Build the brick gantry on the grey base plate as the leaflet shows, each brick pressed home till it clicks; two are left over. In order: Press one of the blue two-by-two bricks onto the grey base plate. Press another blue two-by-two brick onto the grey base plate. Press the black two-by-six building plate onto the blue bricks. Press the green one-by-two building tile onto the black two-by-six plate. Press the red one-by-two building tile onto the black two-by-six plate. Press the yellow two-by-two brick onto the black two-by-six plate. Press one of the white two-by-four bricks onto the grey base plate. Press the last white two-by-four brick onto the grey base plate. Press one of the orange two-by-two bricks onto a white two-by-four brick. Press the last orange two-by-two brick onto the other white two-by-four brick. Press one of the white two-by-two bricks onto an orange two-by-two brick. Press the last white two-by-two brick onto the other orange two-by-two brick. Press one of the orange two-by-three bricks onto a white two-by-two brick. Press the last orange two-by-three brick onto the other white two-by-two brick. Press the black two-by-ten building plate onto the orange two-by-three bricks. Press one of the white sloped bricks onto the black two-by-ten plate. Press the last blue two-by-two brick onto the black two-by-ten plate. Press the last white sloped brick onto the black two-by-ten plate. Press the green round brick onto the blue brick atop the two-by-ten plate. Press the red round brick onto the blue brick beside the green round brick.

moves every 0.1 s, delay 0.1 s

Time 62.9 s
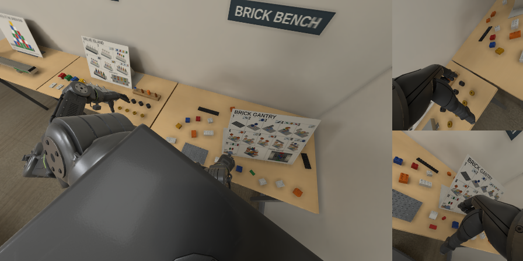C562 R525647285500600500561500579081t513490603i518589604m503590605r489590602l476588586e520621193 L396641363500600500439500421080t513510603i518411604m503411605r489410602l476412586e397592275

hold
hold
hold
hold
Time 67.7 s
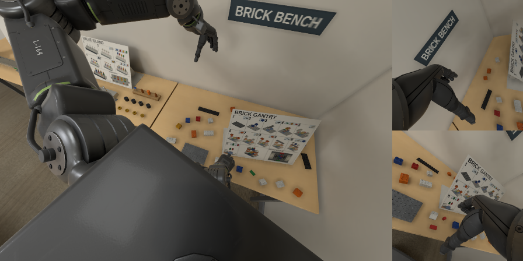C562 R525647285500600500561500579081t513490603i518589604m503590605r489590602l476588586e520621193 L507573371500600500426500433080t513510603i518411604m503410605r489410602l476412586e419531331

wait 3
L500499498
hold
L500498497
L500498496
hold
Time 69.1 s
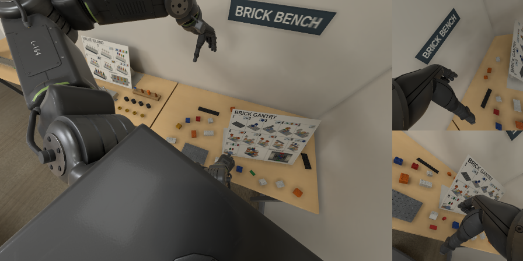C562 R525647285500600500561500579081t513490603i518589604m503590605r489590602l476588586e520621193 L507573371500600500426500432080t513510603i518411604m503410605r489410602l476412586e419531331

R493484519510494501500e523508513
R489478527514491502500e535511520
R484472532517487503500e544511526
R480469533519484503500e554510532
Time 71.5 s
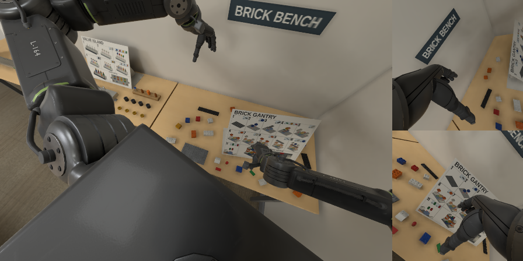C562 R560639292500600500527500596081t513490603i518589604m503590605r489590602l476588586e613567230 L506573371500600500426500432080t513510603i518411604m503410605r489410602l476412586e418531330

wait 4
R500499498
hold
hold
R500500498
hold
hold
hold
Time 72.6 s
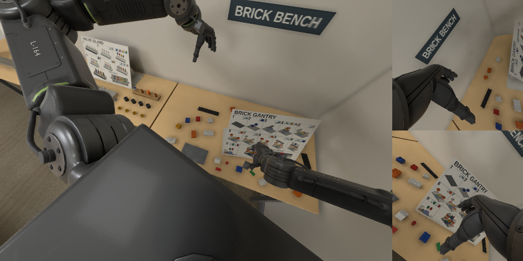C562 R560639292500600500528500596081t513490603i518589604m503590605r489590602l476588586e613567230 L506573371500600500426500432080t513510603i518411604m503410605r489410602l476412586e418531330

L500500498
R500504498e500504501 L500504498e501503500
R500510498e500511501 L500510498e501510500
R500519499e500519501 L500518498e501519500
R500526499e500526500 L501525499e501526501
R500533499e499532500 L501532499e501529501
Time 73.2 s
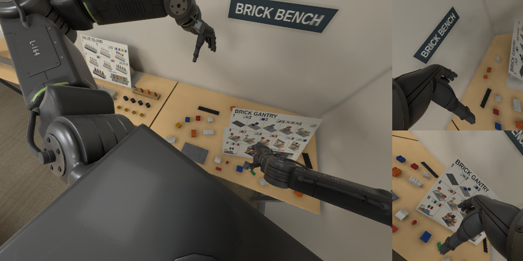C562 R561639292500600500528500596081t513490603i518589604m503590605r489590602l476588586e613567230 L506573371500600500426500432080t513510603i518411604m503410605r489410602l476412586e418531330

R500535499e499534500 L500535499e501531501
R500533499e499532500 L500532498e500530501
R500528498e500528500 L500528498e500528500
R499527498e500528500 L500527498e501527501
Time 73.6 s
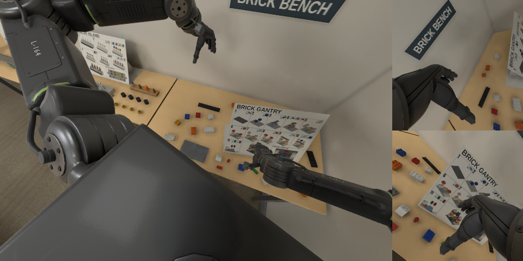C562 R561640292500600500528500596081t513490603i518589604m503590605r489590602l476588586e613569230 L506575371500600500426500432080t513510603i518411604m503410605r489410602l476412586e418533330

R500527498e500528500 L500527498e501527500
R500529498e500529500 L500528498e501528501
R500527499e500528500 L500526498e501527500
R500528499e500528501 L500527499e501528500
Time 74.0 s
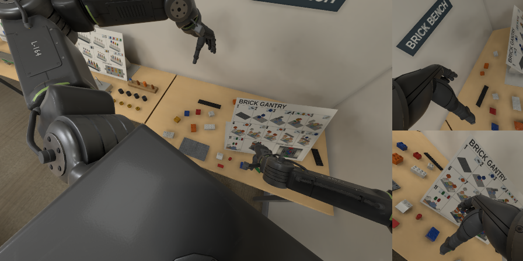C562 R561640292500600500528500596081t513490603i518589604m503590605r489590602l476588586e613569230 L506575371500600500426500432080t513510603i518411604m503410605r489410602l476412586e418533330

R500528499e500528501 L500527499e501528500
R500527499e500528501 L500527499e501529501
R500523499e501525500 L500523498e501527500
R500516499e501519500 L500516498e501521500
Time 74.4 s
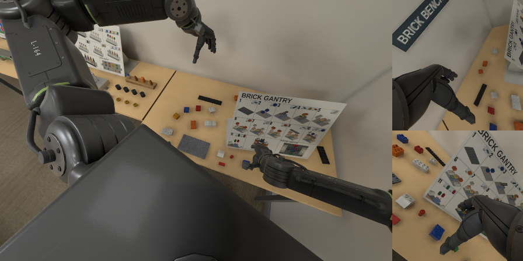C562 R560640292500600500528500596081t513490603i518589604m503590605r489590602l476588586e613567230 L506574371500600500426500432080t513510603i518411604m503410605r489410602l476412586e418531330

hold
hold
hold
hold
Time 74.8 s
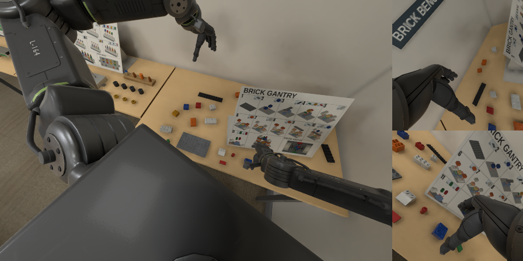C562 R560638292500600500528500596081t513490603i518589604m503590605r489590602l476588586e613566230 L506572371500600500426500432080t513510603i518411604m503410605r489410602l476412586e418531330

hold
Rr500497501
Ri501500500m501500500r500480500l501490505
Ri502500500r501451484l504464503
R500500498m502500500r502449462l506447484
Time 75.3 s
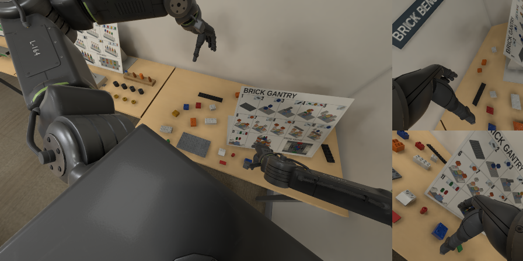C562 R560638292500600500528500596081t513490603i519589604m504590605r490567602l478576591e613566230 L506573371500600500426500432080t513510603i518411604m503410605r489410602l476412586e418531330

Rr502467455l505456462
Rr501490468
Rl501497480
hold
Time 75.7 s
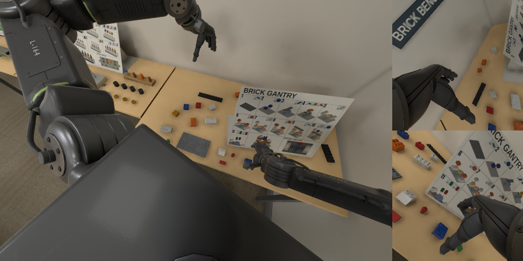C562 R560638292500600500528500596081t513489603i520589604m505590605r491534556l482532554e613566230 L506573371500600500426500432080t513510603i518411604m503410605r489410602l476412586e418531330

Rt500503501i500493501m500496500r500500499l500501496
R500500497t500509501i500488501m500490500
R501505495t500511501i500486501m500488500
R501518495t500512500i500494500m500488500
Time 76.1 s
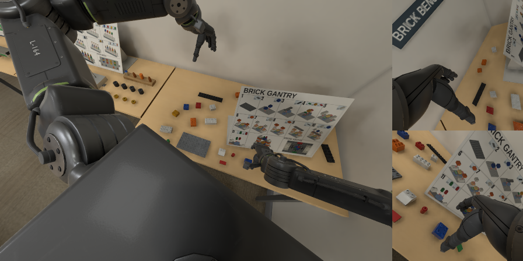C562 R561639292500600500528500596070t513497605i520578605m505581605r491534556l482533551e613567230 L506573371500600500426500432080t513510603i518411604m503410605r489410602l476412586e418531330

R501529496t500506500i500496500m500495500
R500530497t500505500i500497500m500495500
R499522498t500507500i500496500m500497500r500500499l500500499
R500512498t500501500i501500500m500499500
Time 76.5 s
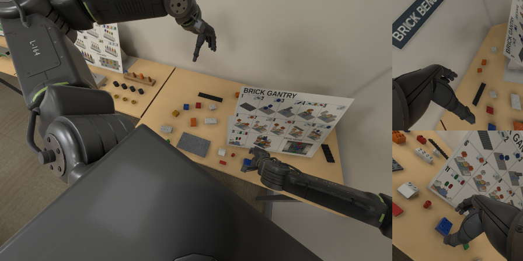C562 R561647291500600500528500596055t513505605i520573606m505574605r491534556l482533550e612572229 L506573371500600500426500432080t513510603i518411604m503410605r489410602l476412586e418531330

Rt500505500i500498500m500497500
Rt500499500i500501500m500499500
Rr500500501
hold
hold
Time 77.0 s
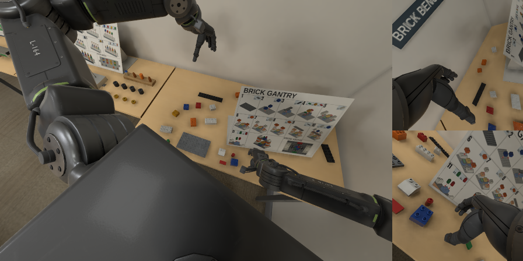C562 R561649291500600500528500596053t513507605i520573606m505572605r491534556l482533550e612573229 L506573371500600500426500432080t513510603i518411604m503410605r489410602l476412586e418531330

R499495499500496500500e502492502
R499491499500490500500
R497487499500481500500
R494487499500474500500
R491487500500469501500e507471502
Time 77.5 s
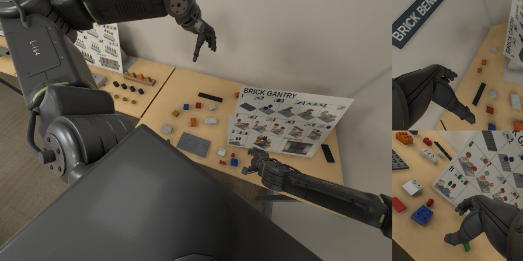C562 R560646291500600500511500599054t513506605i520573606m505572605r491534556l482533550e613568229 L506573371500600500426500432080t513510603i518411604m503410605r489410602l476412586e418531330

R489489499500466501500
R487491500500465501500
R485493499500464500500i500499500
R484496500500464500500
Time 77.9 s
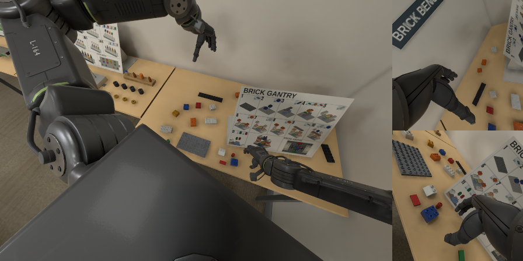C562 R556643291500600500477500597054t513506605i520573606m505572605r491534556l482533550e614559231 L506573371500600500426500432080t513510603i518411604m503410605r489410602l476412586e418531330

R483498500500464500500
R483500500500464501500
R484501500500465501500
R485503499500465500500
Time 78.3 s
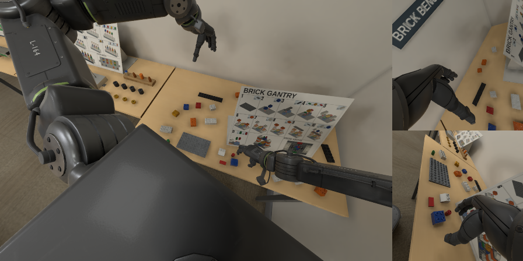C562 R550643291500600500436500577053t513506605i520572606m505572605r491534556l482533550e611549241 L506573371500600500426500432080t513510603i518411604m503410605r489410602l476412586e418531330

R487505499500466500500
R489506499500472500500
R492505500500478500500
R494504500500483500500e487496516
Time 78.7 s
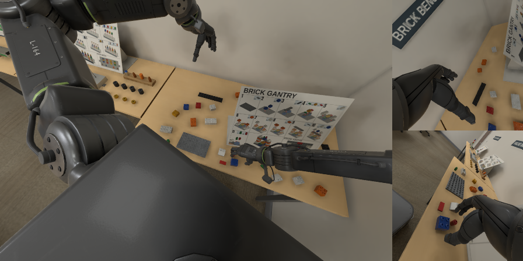C562 R546645291500600500414500551053t513506605i520572606m505572605r491534556l482533550e603542253 L506573371500600500426500432080t513510603i518411604m503410605r489410602l476412586e418531330

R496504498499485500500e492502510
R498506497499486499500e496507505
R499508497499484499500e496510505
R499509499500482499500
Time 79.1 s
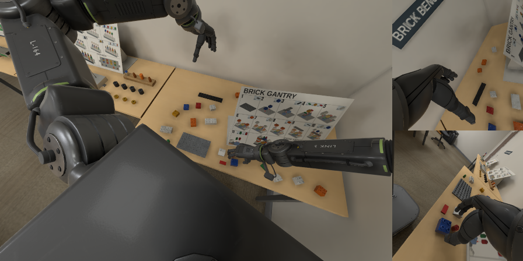C562 R545646291500600500407500536053t513506605i520572606m505572605r491534556l482533550e600543256 L506572371500600500426500432080t513510603i518411604m503410605r489410602l476412586e418531330

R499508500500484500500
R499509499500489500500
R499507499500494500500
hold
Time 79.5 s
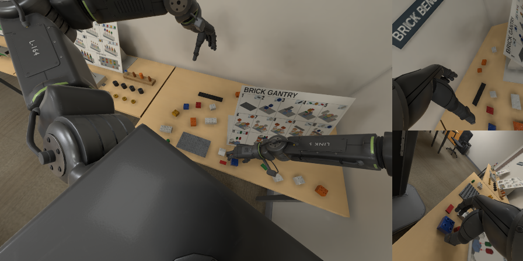C562 R545648291500600499402500522053t513506605i520572606m505572605r491534556l482533550e599545257 L506572371500600500426500432080t513510603i518411604m503410605r489410602l476412586e418530330

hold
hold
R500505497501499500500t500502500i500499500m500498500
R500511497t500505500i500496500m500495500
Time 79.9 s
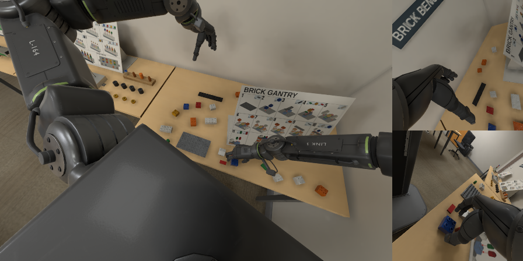C562 R544649291500600500402500521053t513507605i520572606m505572605r491534556l482533550e599546257 L506572371500600500426500432080t513510603i518411604m503410605r489410602l476412586e418531330

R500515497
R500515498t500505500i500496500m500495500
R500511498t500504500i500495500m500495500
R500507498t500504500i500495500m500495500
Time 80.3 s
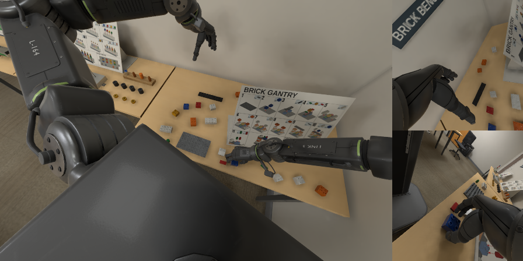C562 R544654291500600500402500520040t513513605i520566606m505565605r491534556l482533550e599550257 L506572371500600500426500432080t513510603i518411604m503410605r489410602l476412586e418531330

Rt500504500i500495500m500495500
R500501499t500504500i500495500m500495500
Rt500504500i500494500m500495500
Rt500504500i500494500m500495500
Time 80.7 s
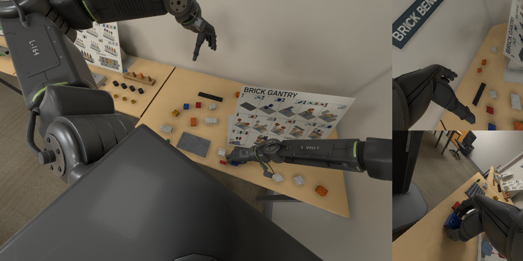C562 R544655291500600500402500520030t513517605i520560606m505559605r491534556l482533550e599551258 L506572371500600500426500432080t513510603i518411604m503410605r489410602l476412586e418531330

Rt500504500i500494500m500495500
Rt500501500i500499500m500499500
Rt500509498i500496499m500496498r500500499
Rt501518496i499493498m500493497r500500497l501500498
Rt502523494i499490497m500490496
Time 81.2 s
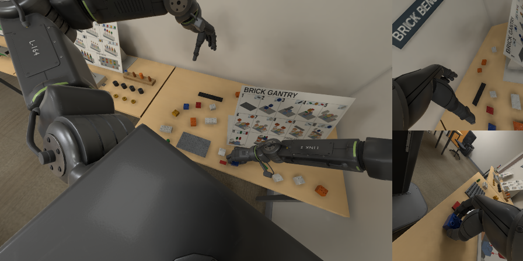C562 R544655291500600500402500520027t513518605i520558606m505558605r491534555l482533549e599551258 L506572371500600500426500432080t513510603i518411604m503410605r489410602l476412586e418531330

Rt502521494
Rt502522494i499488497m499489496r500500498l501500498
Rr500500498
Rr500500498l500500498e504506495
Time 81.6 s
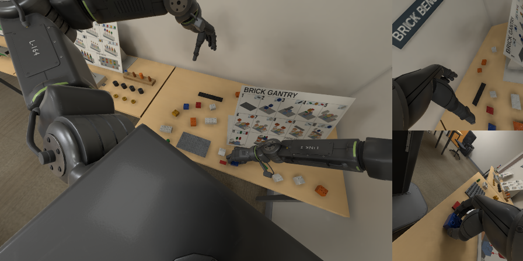C562 R544655291500600500402500520026t513519605i520557605m505558605r492534552l483533547e599551258 L506572371500600500426500432080t513510603i518411604m503410605r489410602l476412586e418531330

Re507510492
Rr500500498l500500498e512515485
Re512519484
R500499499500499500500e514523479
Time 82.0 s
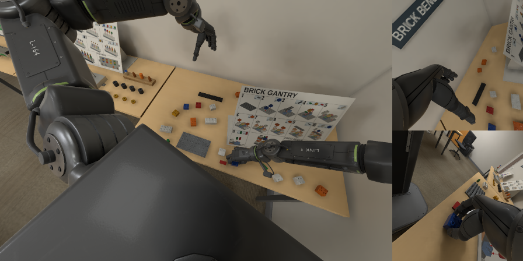C562 R544655291500600500402500520026t513518605i520557606m505557605r492533550l482533545e602555254 L506572371500600500426500432080t513510603i518411604m503410605r489410602l476412586e418530330

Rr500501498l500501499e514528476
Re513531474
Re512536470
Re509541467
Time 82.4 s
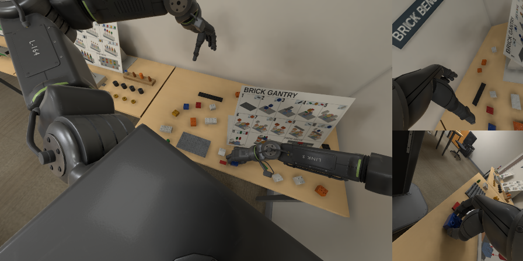C562 R544655291500600500402500519026t513518605i520557606m505557605r492534548l482534544e606564246 L506572371500600500426500432080t513510603i518411604m503410605r489410602l476412586e418531330

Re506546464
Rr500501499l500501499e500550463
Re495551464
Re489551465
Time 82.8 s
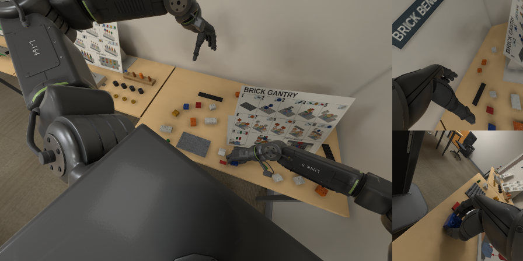C562 R544654291500600500402500519026t513518605i520557606m505557605r492535548l482534543e607580235 L506572371500600500426500432080t513510603i518411604m503410605r489410602l476412586e418531330

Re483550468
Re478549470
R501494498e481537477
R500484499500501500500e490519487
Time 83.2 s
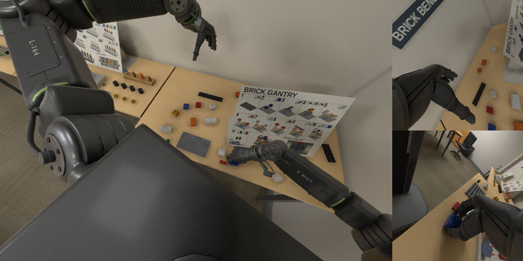C562 R544654291500600500402500519026t513518605i520557606m505557605r492535547l482535543e601595225 L506572371500600500426500432080t513510603i518411604m503410605r489410602l476412586e418531330

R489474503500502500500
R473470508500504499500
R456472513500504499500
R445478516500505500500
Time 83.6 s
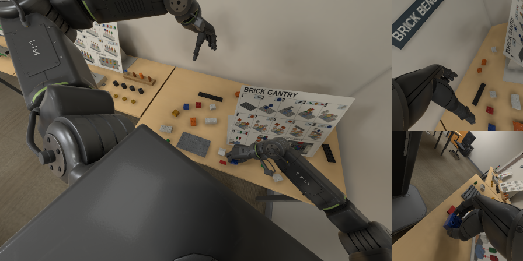C562 R538646293501600499403501523026t513518605i520557606m505557605r492535547l482535543e598597227 L506572371500600500426500432080t513510603i518411604m503410605r489410602l476412586e418530330

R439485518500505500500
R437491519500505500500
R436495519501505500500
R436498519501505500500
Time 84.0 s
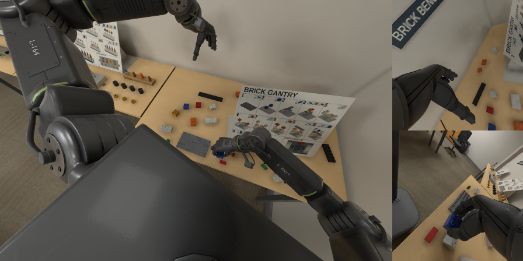C562 R518642300501600499404501528026t513518605i520557606m505557605r492535547l482535543e588600239 L506572371500600500426500432080t513510603i518411604m503410605r489410602l476412586e418530330

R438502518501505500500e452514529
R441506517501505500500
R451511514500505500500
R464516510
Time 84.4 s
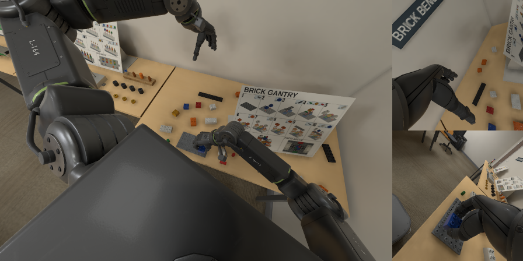C562 R499644306501600498406502533026t513518605i520557606m505557605r492535547l482535543e573604248 L507572371500600500426500432080t513510603i518411604m503410605r489410602l476412586e418530330

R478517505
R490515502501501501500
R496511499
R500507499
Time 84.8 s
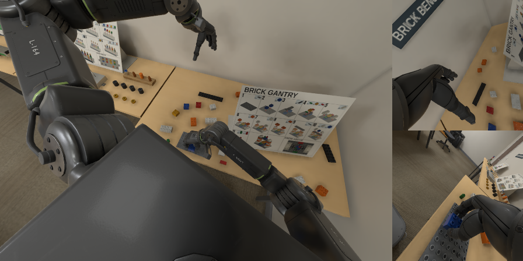C562 R493648307501600498406501535026t513518605i520557606m505557605r492535547l482535543e568606249 L507572371500600500426500432080t513510603i518411604m503410605r489410602l476412586e419530330

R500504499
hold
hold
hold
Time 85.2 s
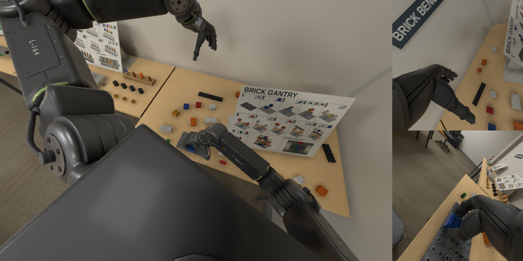C562 R493650307500600499406501535026t513518605i520557606m505557605r492535547l482535543e567606249 L507572371500600500426500432080t513510603i518411604m503410605r489410602l476412586e418530330

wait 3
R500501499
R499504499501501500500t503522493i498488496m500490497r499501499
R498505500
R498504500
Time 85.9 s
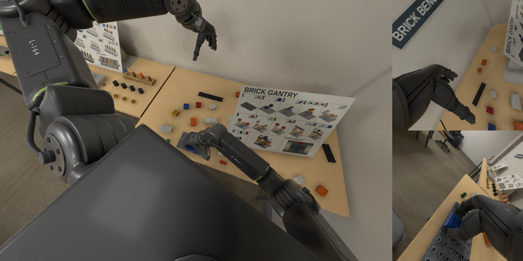C562 R493651308500600499407501536026t514518605i520557605m505557605r491536547l482535543e567606249 L507572371500600500426500432080t513510603i518411604m503410605r489410602l476412586e418530330

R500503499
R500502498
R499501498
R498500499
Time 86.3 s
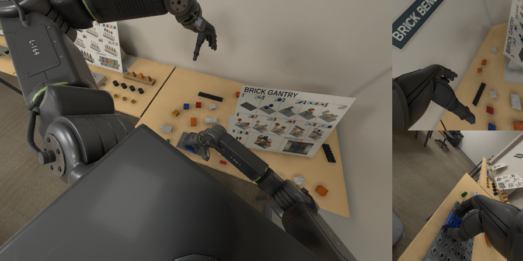C562 R492652308500600500407501536026t514518604i520557605m506557605r491536547l482535543e567607248 L507572371500600500426500432080t513510603i518411604m503410605r489410602l476412586e418530330

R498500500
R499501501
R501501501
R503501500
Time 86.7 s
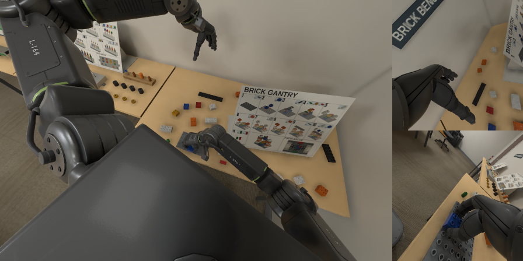C562 R492652308500600500407500536026t514518604i520557605m506557605r491536547l482535543e566607249 L507572371500600500426500432080t513510603i518411604m503410605r489410602l476412586e418530330

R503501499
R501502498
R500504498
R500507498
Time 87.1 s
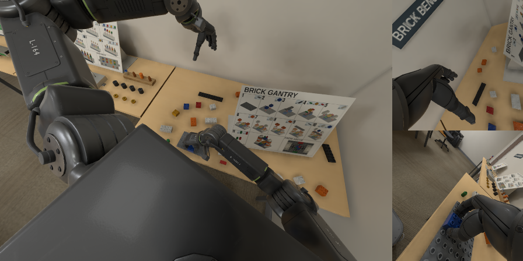C562 R492652308500600500407500536026t514518604i520557605m506557605r491536547l482535543e566607249 L507572371500600500426500432080t513510603i518411604m503410605r489410602l476412586e418530330

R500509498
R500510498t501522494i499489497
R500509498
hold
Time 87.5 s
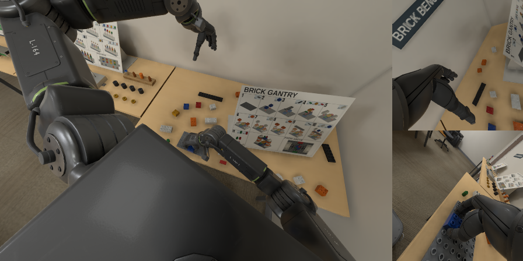C562 R492654309500600500407500536026t513518604i520556605m506556605r491536547l482535543e566607249 L507572371500600500426500432080t513510603i518411604m503410605r489410602l476412586e418530331

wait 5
R501503498t500512498i499495499m500495499
R501501498t499500500i500499500m500499500
R501500498t500499500i500501500m500501500
R501500498t500499500i500502500m500502500
R501498498t500499500i500502500m500503500
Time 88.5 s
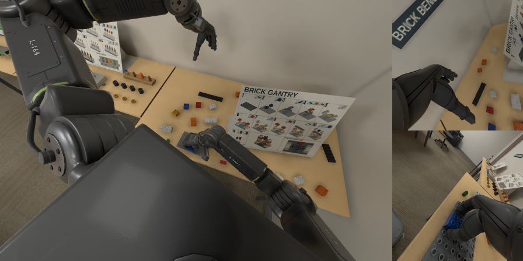C562 R492653308500600500407500536029t513515605i520557605m506557605r491536547l482535543e566607248 L507572371500600500426500432080t513510603i518411604m503410605r489410602l476412586e419530330

R501495498t500498500i500503500m500503500
R500488499500502500500t500493500i500510500m500511500r500499503l500500502
R500480500500506500500t500490500i500513500m500514500l500499502
R501473505500515500500t500492500r500498506l501498505
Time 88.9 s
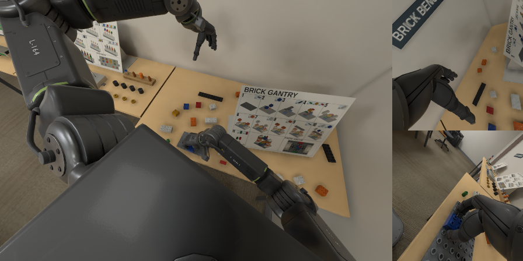C562 R492651308500600499407500537040t513512605i520564605m506564605r491535548l481535544e566607248 L507571371500600500426500432080t513510603i518411604m503410605r489410602l476412586e418530330

R503471510500523500500t500496500m500506500l500499503
R505477516500527500500r500500503l500500502e483512490
R506487519500525500500r500500502l500500501e470520484
R506497515500520500500l501500501e466521482
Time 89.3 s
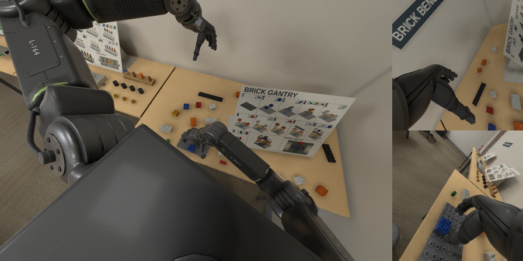C562 R493643313500600499420500561054t513506605i520572605m506573605r491534553l481533547e563610246 L507572371500600500426500432080t513510603i518411604m503410605r489410602l476412586e418530330

R504503509500514499500r500500502l501500501e473516485
R502504504l500500501e483510490
R501503501501504499500l500500501e491505495
Rl500500501
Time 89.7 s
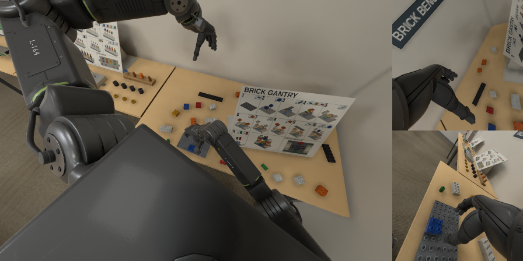C562 R495644315500600499429501570054t513506605i520572605m506573605r491534555l482533549e556614242 L507572371500600500426500432080t513510603i518411604m503410605r489410602l476412586e419530330

hold
Rl501500501
hold
B502503500
